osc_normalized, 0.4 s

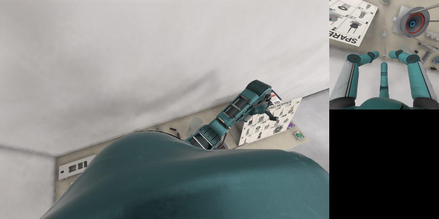R 223 -516 1085, 1 0 -100, 25 97 0, 28, tips 0 -23 153, 19 11 152, -19 11 153. Base. Head -20 62. Camera 91 -22 1700, 44 -16 -88, -34 -94 0

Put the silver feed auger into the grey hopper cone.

[0.000, 0.001, -0.056, -0.006, 0.003, 0.000, 0.62, 0.000, 0.000, 0.000, 0.000, 0.000, 0.000, 0.000, 0.000, 0.000, 0.000, 0.000, 0.000, 0.000, 0.000]
